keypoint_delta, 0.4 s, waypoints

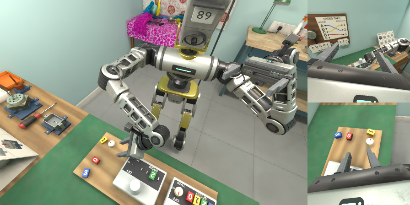R -94 585 242, -71 70 5, 7 0 100, 45. L 275 234 295, -82 7 -56, -53 25 81, 110. Base. Camera 678, 6 75 66, 100 -8 0

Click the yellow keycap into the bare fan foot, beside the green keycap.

R425510493499501598566501574 L500500500
